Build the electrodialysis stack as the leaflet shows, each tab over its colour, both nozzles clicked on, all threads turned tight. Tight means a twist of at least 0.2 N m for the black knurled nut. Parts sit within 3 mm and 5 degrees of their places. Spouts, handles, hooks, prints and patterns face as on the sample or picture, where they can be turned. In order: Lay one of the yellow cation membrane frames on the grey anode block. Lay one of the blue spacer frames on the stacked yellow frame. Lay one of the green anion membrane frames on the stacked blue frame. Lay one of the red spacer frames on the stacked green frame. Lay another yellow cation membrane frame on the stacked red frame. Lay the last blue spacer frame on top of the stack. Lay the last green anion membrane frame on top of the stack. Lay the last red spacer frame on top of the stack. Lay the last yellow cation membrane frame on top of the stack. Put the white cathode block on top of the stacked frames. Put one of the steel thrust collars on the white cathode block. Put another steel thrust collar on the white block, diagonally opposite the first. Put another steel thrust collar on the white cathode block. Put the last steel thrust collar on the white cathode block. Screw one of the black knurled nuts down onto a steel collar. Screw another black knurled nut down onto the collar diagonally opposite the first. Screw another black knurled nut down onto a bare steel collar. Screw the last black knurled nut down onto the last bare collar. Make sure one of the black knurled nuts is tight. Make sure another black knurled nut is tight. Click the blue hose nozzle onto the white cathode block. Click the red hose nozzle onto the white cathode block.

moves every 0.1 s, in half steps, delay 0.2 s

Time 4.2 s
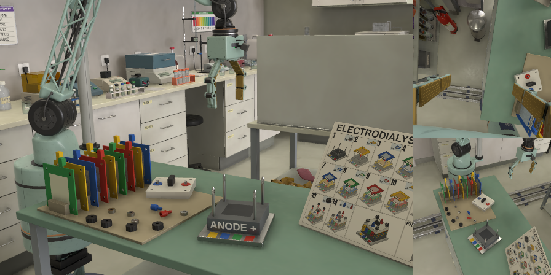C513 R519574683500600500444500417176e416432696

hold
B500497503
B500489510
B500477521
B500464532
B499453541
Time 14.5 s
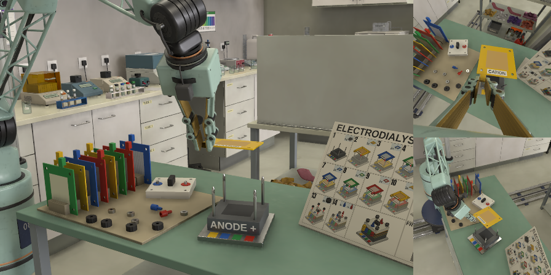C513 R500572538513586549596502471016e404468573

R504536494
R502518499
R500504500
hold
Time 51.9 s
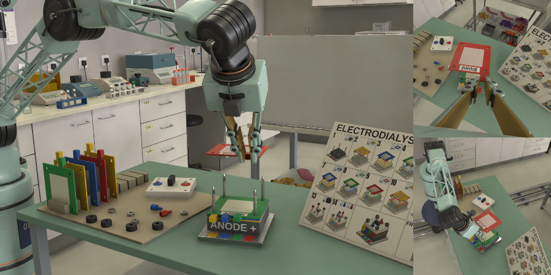C513 R525576527515585551596500471016e422495560

hold
R500526500
R499550498503500501500
R499566498
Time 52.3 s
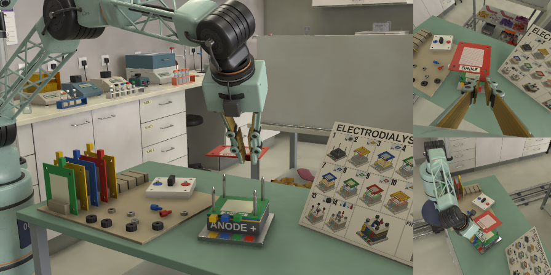C513 R525577527516585550596500471016e422495561

R499562498
R497552499502500499500
R499544498
R499536498
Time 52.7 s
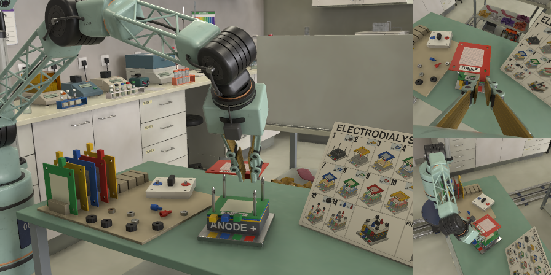C513 R525588527515584551596501471016e423498559

R500532500
R500530500
R500530500
R500540500
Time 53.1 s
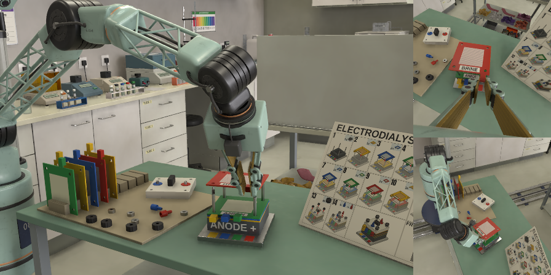C513 R525597527515584552596501471016e424501558

R500552500
R500554500
R499550498
R497538499
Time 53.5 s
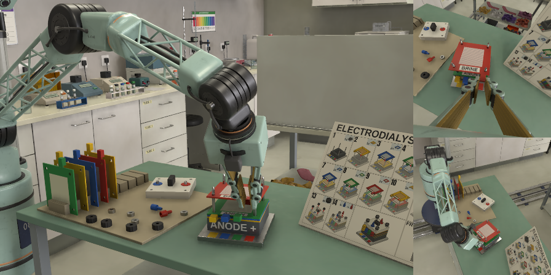C513 R525606527515584552596501471016e425503557

R500524500
R500510500
hold
hold
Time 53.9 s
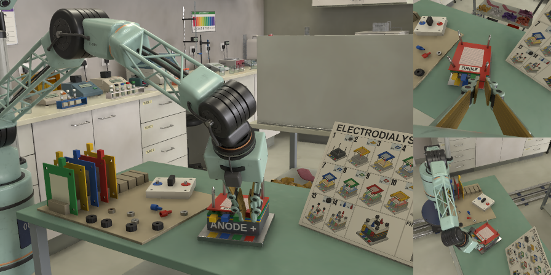C513 R525613527515584552596501471016e426506556

hold
R500500500498500501510
R500500500500500500508
hold
hold
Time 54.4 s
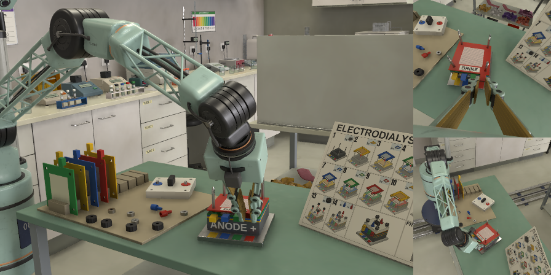C513 R525613527515584552596500471016e426506556

hold
hold
hold
hold
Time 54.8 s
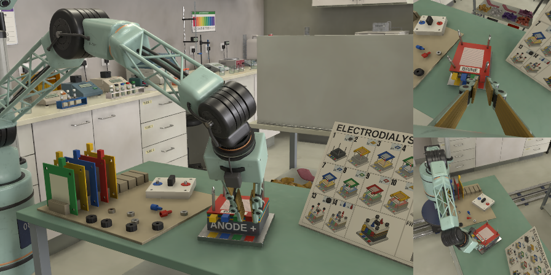C513 R525613527515584552596500471025e426506556

hold
R496474491
R492446484498502501500
R479430491494502502500
R467436508489502504500
R453458535484502508500
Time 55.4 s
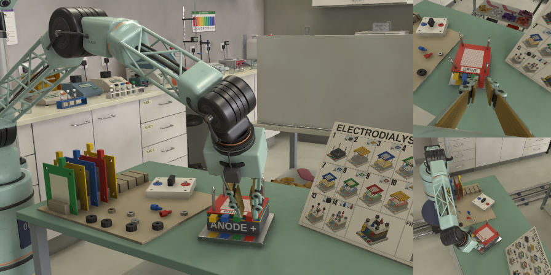C513 R524608525515584552596500471024e425504556

R442472552480502510500
R436484563477504513500
R430484569476504515500
R424480576472504517500
